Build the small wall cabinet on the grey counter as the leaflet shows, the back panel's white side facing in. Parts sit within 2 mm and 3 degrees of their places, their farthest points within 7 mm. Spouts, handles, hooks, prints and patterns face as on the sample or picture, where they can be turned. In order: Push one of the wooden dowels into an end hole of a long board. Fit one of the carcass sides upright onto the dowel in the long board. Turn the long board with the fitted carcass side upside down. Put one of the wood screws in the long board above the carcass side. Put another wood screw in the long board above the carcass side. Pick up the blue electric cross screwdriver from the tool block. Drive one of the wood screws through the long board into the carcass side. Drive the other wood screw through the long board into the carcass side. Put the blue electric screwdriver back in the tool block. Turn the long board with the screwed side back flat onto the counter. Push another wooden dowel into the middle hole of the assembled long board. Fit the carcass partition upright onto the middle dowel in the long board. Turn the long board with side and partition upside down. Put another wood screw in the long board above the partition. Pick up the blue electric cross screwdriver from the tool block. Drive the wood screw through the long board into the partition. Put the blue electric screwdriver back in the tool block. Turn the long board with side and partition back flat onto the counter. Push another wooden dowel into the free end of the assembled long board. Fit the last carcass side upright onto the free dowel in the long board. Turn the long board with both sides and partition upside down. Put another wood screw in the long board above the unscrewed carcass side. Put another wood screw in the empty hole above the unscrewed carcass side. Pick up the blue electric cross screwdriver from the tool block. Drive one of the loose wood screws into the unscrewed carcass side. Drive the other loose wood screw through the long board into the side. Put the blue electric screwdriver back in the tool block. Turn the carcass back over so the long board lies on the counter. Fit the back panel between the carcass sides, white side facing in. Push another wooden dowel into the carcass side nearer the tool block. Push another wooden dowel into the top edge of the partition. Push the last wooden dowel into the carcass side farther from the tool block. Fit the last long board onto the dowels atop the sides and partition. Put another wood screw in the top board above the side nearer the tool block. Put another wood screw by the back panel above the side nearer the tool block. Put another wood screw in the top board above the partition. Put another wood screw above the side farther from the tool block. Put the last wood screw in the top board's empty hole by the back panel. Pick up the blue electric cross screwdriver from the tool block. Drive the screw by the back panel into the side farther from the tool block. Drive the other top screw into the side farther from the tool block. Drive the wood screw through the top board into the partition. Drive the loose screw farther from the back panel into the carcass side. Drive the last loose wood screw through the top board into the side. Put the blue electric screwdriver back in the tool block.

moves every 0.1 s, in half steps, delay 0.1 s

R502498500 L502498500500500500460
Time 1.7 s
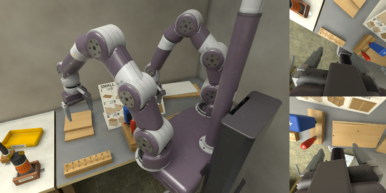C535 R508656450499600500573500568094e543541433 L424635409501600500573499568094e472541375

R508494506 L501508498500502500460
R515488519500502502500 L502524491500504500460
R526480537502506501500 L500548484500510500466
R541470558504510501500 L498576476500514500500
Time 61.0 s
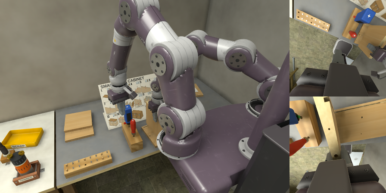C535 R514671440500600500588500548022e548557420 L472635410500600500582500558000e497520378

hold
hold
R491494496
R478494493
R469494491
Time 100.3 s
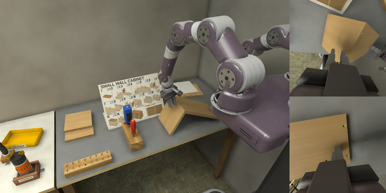C535 R615701502471596498589528536000e639582478 L540669468525596510584473548020e539550434

R532408486 L465472437
R543396481499500496500 L446490417497502505500
R552390479498502492500 L430504404496504507500
R556388478497506488500 L420514403496504509500
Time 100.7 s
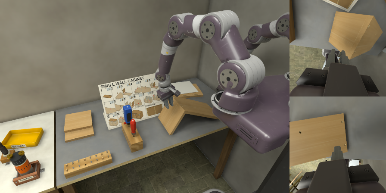C535 R623679499472596499589526536000e645556477 L530663453522597509585477547020e531543424

R561386479498510482500 L412518403496504509500
R563386478498514478500 L410520403496504509500
R563390478500514475500 L409520408496502509500
R559396481500514475500 L409520408496502509500
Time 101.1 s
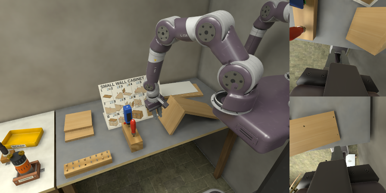C535 R634658495483599500594516529000e648536474 L513667436517598507588482545020e521544415

R551408483499512480500 L406520406496504509500
R539436484498510484500 L407524410494504510500
R526458489499506488500 L406528414494504510500
R514478497 L403534419497504511500
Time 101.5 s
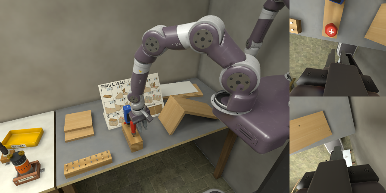C535 R645639492498600501598502520000e650516468 L493671417512599505589487543020e509549402

L400542424497502511500
R504498499 L400550430494502510500
L401552434494504510500
L411548440496504509500
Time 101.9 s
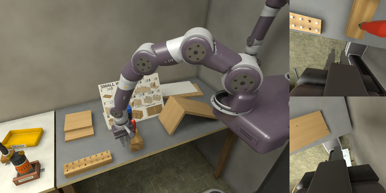C535 R646636491501600501598499520000e650514467 L471680401506600503591493541020e501562390

L420542446496502509500
L443530461496502509500
R504500499 L463520474
L483508488
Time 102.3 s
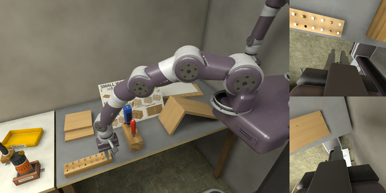C535 R646636491501600500598499520000e650514467 L454690390502600500592498539020e497578382

L497502495
hold
hold
hold
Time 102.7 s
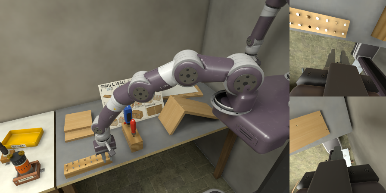C535 R646636491501600500598499520000e650514467 L452691389500600500592500539020e497581381

hold
R504500499
R506500499
hold
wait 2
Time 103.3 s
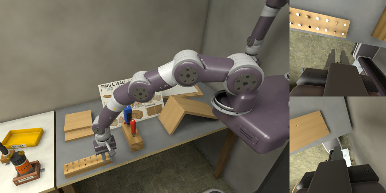C535 R647636491501600500598499520000e650514467 L452691389500600500592500539020e497581382

B504500500
B515499500
B528497500
L500500508 B535496500
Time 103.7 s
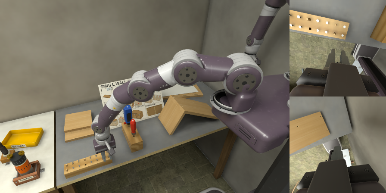C535 R646635493501600501598499520000e649514470 L451691391500600501592500539020e496581384

B531497500
B517499500
hold
hold
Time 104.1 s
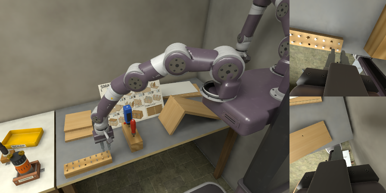C535 R641637508501600499598499520000e646514481 L446692405500600499592500539020e493581396

hold
L502496501
hold
hold
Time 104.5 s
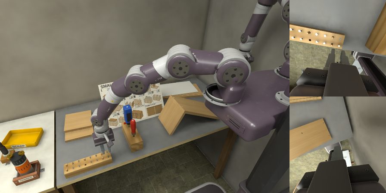C535 R643635503501600501598499520000e646514480 L447691401500600500592500539020e493581395

hold
hold
hold
L505496497
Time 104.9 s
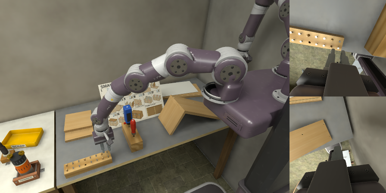C535 R642636505501600500598499520000e646514481 L447691403500600500592500539020e493581395

L504498501
L505500503
hold
hold
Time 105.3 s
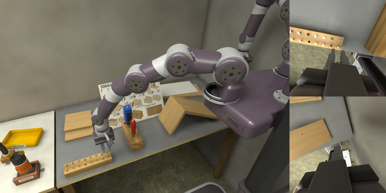C535 R642636505501600500598499520000e646514481 L448691403500600500592500539020e493581395

L503496497
hold
hold
hold
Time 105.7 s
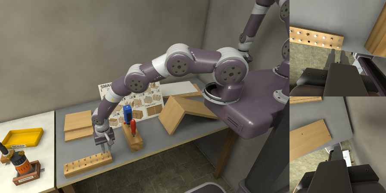C535 R642636505501600501598499520000e646514481 L448691402500600500592500539020e493581395

hold
hold
L502508501
L502520501
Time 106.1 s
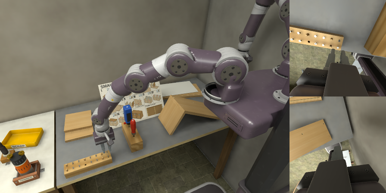C535 R642636505501600500598499520000e646514481 L448691403500600500592500539020e493581395

L503534503
L503540503
L502538501
L502530500
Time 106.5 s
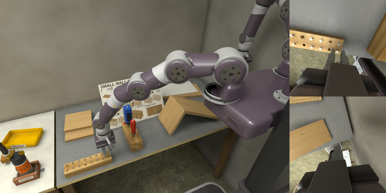C535 R642636505501600500598499520000e646514481 L448699404500600500592500539020e495590396

L502522500e518540498
L502514500
hold
hold
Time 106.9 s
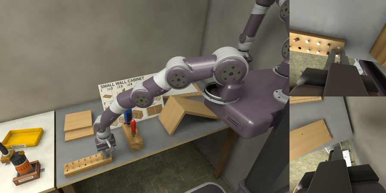C535 R642636505501600500598499520000e646514481 L448704404500600500592500539020e497598395

hold
L502498500500500500480
hold
hold
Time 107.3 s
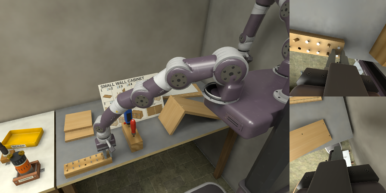C535 R642636505501600500598499520000e646514481 L448704404500600500592500539007e498599395

hold
hold
hold
hold
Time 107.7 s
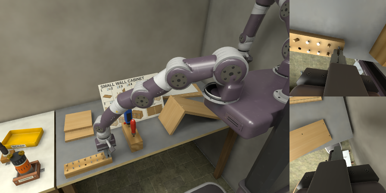C535 R642636505501600500598499520000e646514481 L448704404500600500592500539006e498599395

hold
hold
hold
hold
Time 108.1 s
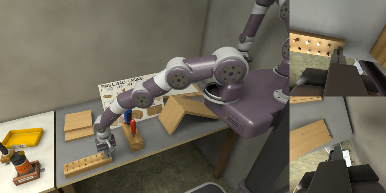C535 R642636505501600500598499520000e646514481 L448704404500600500592500539006e498599395

L502492500
L502486500
L502478500
L504472499
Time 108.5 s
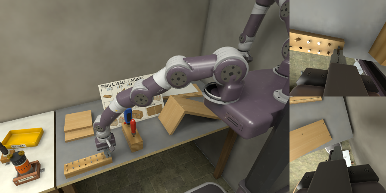C535 R642636505501600500598499520000e646514481 L448702404500600500592500539006e497595396

L504466499
L504460499
L506452500
L509442504500500500500
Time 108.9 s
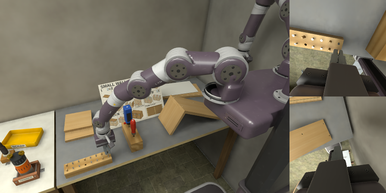C535 R642636505501600500598499520000e646514481 L448695404500600500592500539006e495588396

L520430515499500502500
L534418527499500504500
L547410540497500505500
L560404549496500507500
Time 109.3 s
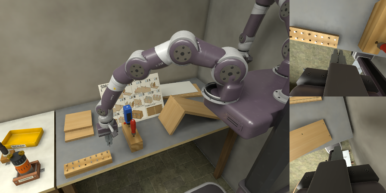C535 R642636505501600500598499520000e646514481 L453680408496600499592504539006e495569399

L566402556496500507500
L566402558498500507500
L566404556498500507500
L568406555496500507500
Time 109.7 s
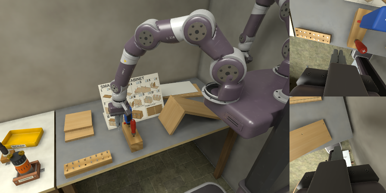C535 R642636505501600500598499520000e646514481 L466659420489599496591512539006e504544407

L571416560496500507500
L574430566496500507500
L582454572496500507500
L588472579496500509500
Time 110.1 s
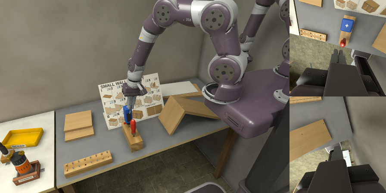C535 R642636505501600500598499520000e645514481 L481642433482598493590519538006e520528415

L593488582496500509500
L593496584498500507500
L595498583498500507500
L598500585496500509500
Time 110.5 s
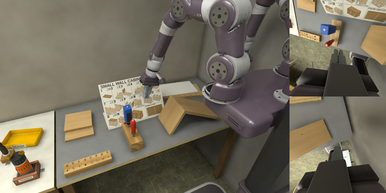C535 R642636505501600500598499520000e645514481 L501640451475596490589527537006e536526424

L596506585496500509500
L593514582498500507500
L591524582498500509500
L590534580498500509500
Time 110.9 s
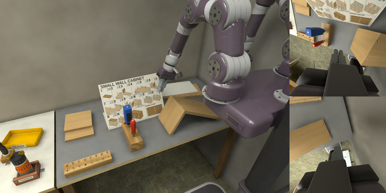C535 R642636505501600500598499520000e645514481 L522642469468594486586535536006e551530435

L588542581498502509500
L588544581498502509500
L582540570498500507500
L571536560500500506500e547562546
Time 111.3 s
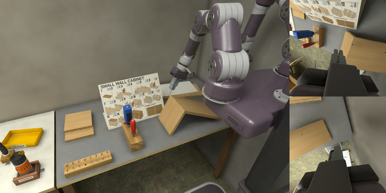C535 R642636505501600500598499520000e646514481 L541650485461590483584543535006e564544448

L552528545499500504500e535544539
L531516525e521526526
L513508511e509514512
R497498497 Le503506505
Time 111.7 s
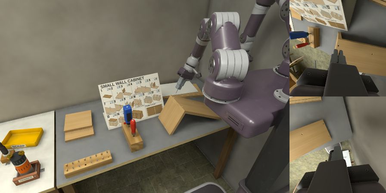C535 R643636505501600500598499520000e646514481 L551656494458589482582545534006e572554456

hold
hold
hold
hold
hold
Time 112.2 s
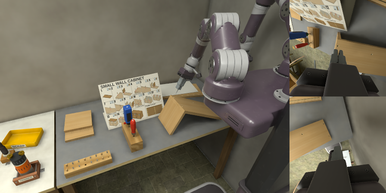C535 R642636505501600500598499520000e645514481 L551656494458589482582545534006e572554456

hold
hold
L497498497
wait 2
L499498496500500502500
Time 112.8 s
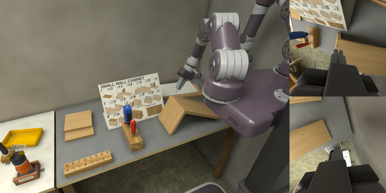C535 R642636505501600500598499520000e645514481 L551656494459589482582545534006e572554456

L499502496
Re502502500 L497512495e498506509
L492524494e495512512
L488526495e492516508
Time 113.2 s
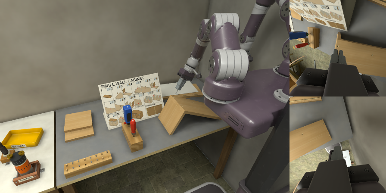C535 R642636505501600500598499520000e646514481 L551657494458589482582546535006e572555457

L488522495
L491516496
L491508498
L493506498
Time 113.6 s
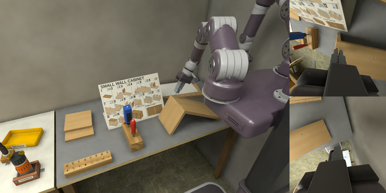C535 R642636505501600500598499520000e646514481 L549662493458589482582546534006e571558458

L495506497
L495504497
L497504495
hold
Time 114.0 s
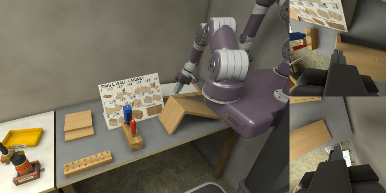C535 R642636505501600500598499520000e646514481 L548664493458589483582546535006e570559459

hold
hold
L497504495
L495510495
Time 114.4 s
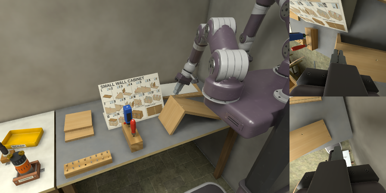C535 R642636505501600500598499520000e646514481 L547665493458589483582546534006e570560459

L493512496
L493510496
hold
hold
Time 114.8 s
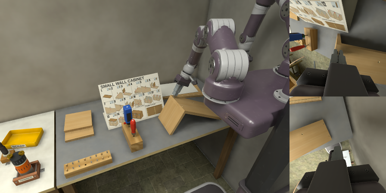C535 R642636505501600500598499520000e646514481 L546667493458589482582546534006e569562459

L499498496
hold
L499498496500500500514
hold
hold
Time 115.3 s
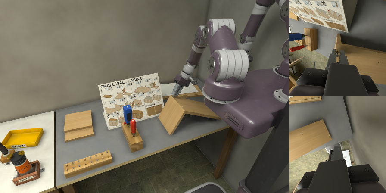C535 R642636505501600500598499520000e646514481 L546667493458589483582546534020e569562459

hold
hold
hold
L500490498500502498500
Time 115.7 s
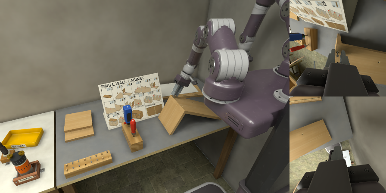C535 R642636505501600500598499520000e646514481 L546667493458589482582546534020e569562459

L500480498500504498500
L486466493497512495500
L465456484493522489500
L437452472489536482500
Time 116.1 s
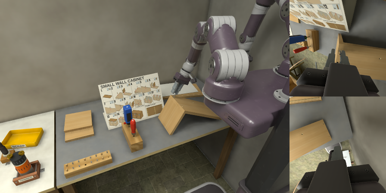C535 R643636505501600500598499520000e646514481 L544662492459590484586544528020e568557458

L416454459488546478500
L404462446488552476500
L397472435488556476500
L400482430488556478500
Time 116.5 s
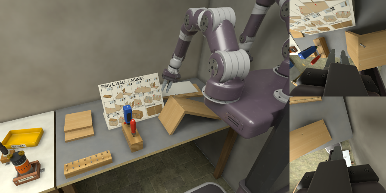C535 R642636505501600500598499520000e646514481 L526653483470595489595529492020e554542452

L401486426491558480500
L401490426493558481500
L400490424493558481500
L398490425495560481500
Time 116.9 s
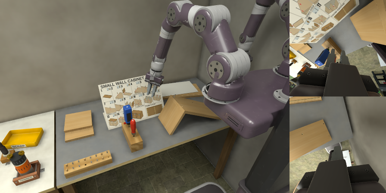C535 R642636505501600500598499520000e646514481 L503651468482598494586512450020e535534443

L401490426498558482500
L400492424500558484500
L403492426502554485500
L409502426501544489500
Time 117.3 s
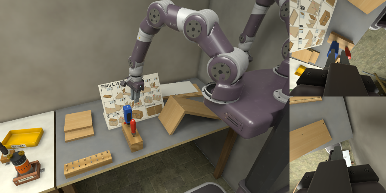C535 R642636505501600500598499520000e646514481 L481649452494600498558502418020e516532431

L417520426500534492500
L430544425501520496500
L440566424
L451580428500502502500
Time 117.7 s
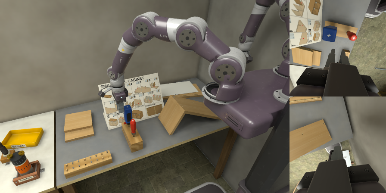C535 R642636505501600500598499520000e646514481 L464656436501600501540500408020e502540418

L457590428499502502500
L459596426
L459596428
L463588435
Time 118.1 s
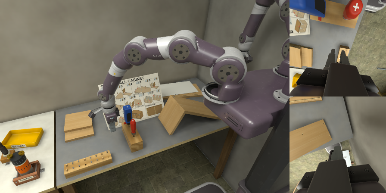C535 R642636505501600500598499520000e646514481 L453676421501600500539500408020e494559409

L469574444
L480552462
L488532478
L497514488
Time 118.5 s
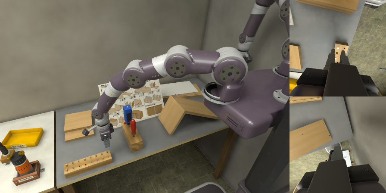C535 R642636505501600500598499520000e646514481 L447690410500600501539500408020e492579400

L501502498
hold
hold
L502498500
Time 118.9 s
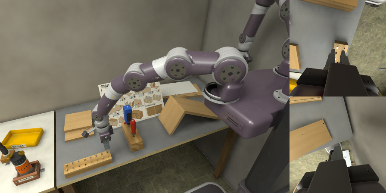C535 R642636505501600500598499520000e646514481 L446691409500600500539500408020e492582399

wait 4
L504496501
hold
L504498501
hold
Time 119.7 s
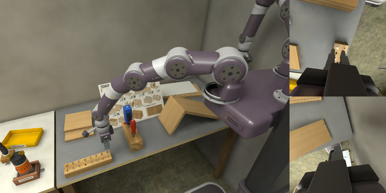C535 R642636505501600500598499520000e645514481 L446691409500600500539500408020e492581400

hold
hold
L504508499
L504520499
L504532499
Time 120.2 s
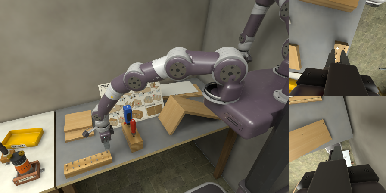C535 R642636505501600500598499520000e645514481 L447692410500600500539500408020e492582400

L502538500500500500500
L502538500
L502530500
L502522500
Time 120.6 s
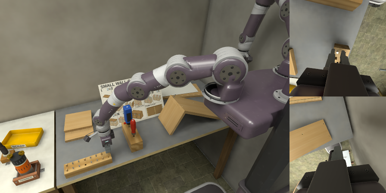C535 R642636505501600500598499520000e646514481 L447700410500600500539500408020e495593399

L502514500
hold
hold
hold
